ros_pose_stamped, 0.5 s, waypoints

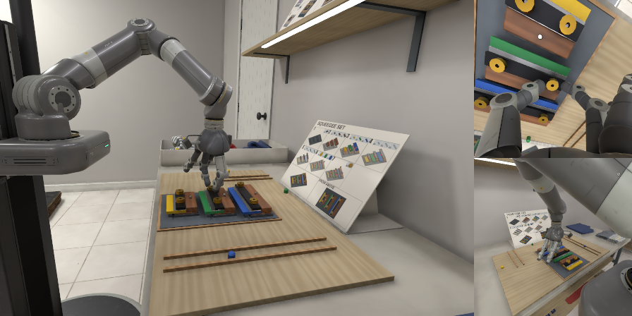R 502 4 73, -2 4 -100, -45 89 5, 30, tips 0 -28 176, 30 125 157, 0 26 178, -30 121 160. Base. Camera 449 -776 341, 16 96 -23, 99 -16 4
pose: {position: {x: 0.5024, y: 0.0039, z: 0.0728}, orientation: {x: 0.229, y: -0.973, z: -0.023, w: 0.005}}
gripper: {position: 0.0298}
thumb: {thumb_x: 0.0000, thumb_y: -0.0275, thumb_z: 0.1759}
index: {index_x: 0.0303, index_y: 0.1249, index_z: 0.1569}
middle: {middle_x: 0.0000, middle_y: 0.0255, middle_z: 0.1780}
ring: {ring_x: -0.0303, ring_y: 0.1211, ring_z: 0.1603}
base: {forward: 0.0000, left: 0.0000, turn_left: 0.000}

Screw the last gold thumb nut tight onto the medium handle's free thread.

pose: {position: {x: 0.5025, y: 0.0038, z: 0.0955}, orientation: {x: 0.229, y: -0.973, z: -0.023, w: 0.004}}
gripper: {position: 0.0300}
thumb: {thumb_x: 0.0000, thumb_y: -0.0271, thumb_z: 0.1759}
index: {index_x: 0.0303, index_y: 0.1250, index_z: 0.1564}
middle: {middle_x: 0.0000, middle_y: 0.0253, middle_z: 0.1779}
ring: {ring_x: -0.0303, ring_y: 0.1254, ring_z: 0.1569}
